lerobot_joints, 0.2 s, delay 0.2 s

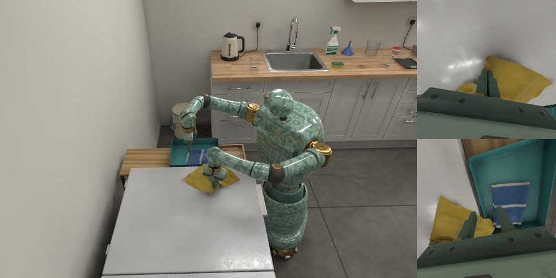R joints 121 51 -89 93 -125 127 33, 554 -293 172, 0 0 -100, -56 -83 0, 45. L joints 114 3 -91 67 -120 113 57, 581 -19 107, 0 0 -100, 49 -87 1, 2. Torso joints 183. Base. Camera 1216 827 1238, -46 -64 -61, -81 59 -1
{"right_j1.pos": 121.0, "right_j2.pos": 51.0, "right_j3.pos": -89.3, "right_j4.pos": 93.4, "right_j5.pos": -124.8, "right_j6.pos": 127.2, "right_j7.pos": 32.6, "right_grip.pos": 41, "left_j1.pos": 113.5, "left_j2.pos": 3.1, "left_j3.pos": -90.8, "left_j4.pos": 67.5, "left_j5.pos": -119.9, "left_j6.pos": 112.5, "left_j7.pos": 56.9, "left_grip.pos": 2, "t1.pos": 183.5, "forward.pos": 0.0, "left.pos": 0.0, "turn_left.pos": 0.0}

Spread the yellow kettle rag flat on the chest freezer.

{"right_j1.pos": 121.0, "right_j2.pos": 50.9, "right_j3.pos": -89.3, "right_j4.pos": 93.4, "right_j5.pos": -124.8, "right_j6.pos": 127.2, "right_j7.pos": 32.6, "right_grip.pos": 41, "left_j1.pos": 111.4, "left_j2.pos": 9.8, "left_j3.pos": -90.1, "left_j4.pos": 71.3, "left_j5.pos": -118.6, "left_j6.pos": 106.9, "left_j7.pos": 45.5, "left_grip.pos": 0, "t1.pos": 183.5, "forward.pos": 0.0, "left.pos": 0.1, "turn_left.pos": 0.0}
